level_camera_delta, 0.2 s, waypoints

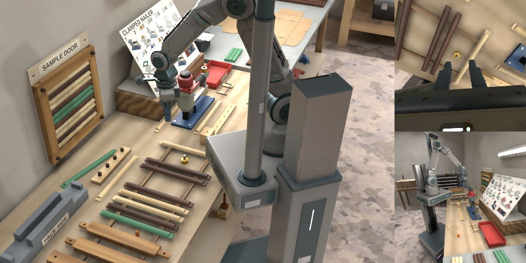R -108 972 1419, 0 100 1, -15 -1 99, 30. Base. Camera 1179, 0 59 81, 100 1 0

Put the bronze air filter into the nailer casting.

R488515447499486500500 B500500500
